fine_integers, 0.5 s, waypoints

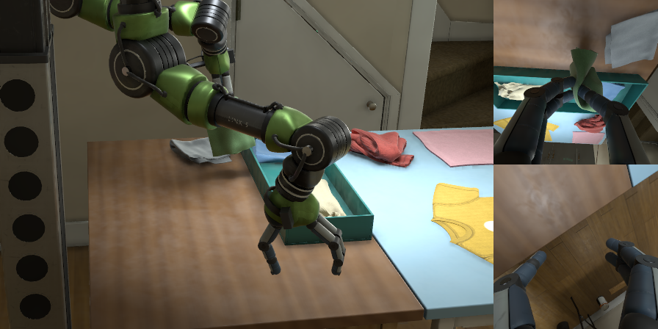R 361 -451 122, 27 0 -96, 87 -42 25, 90, tips 0 -54 146, 12 53 147, -12 53 146. L 323 179 190, 20 -2 -98, 3 100 -1, 0, tips 0 8 145, 12 -8 147, -12 -8 146. Base. Camera 34 -1543 788, 18 90 -39, 98 -18 4
36110,-45115,12186,25053,16046,3499,8971,0,-5412,14557,1151,5260,14675,-1152,5280,14642,32304,17913,18969,491,29371,-184,0,0,824,14535,1152,-810,14692,-1151,-768,14629,0,0,0

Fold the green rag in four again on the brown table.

36123,-45130,12179,25059,16047,3506,9003,0,-5365,14538,1152,5297,14672,-1152,5317,14639,26017,14122,14653,455,29854,-428,0,0,-619,13906,1152,240,14272,-1151,211,14231,23,0,0
